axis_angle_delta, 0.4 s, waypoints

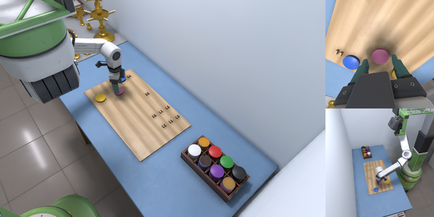R 657 341 53, 0 0 -100, -69 -72 0, 68. Base. Camera 279 -462 935, 42 47 -78, 77 -64 3

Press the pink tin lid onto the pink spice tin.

position: -0.1 -0.1 -2.1; rotation: 0.06 -0.20 -0.98 0.6
base: 0.0 0.0 0.0
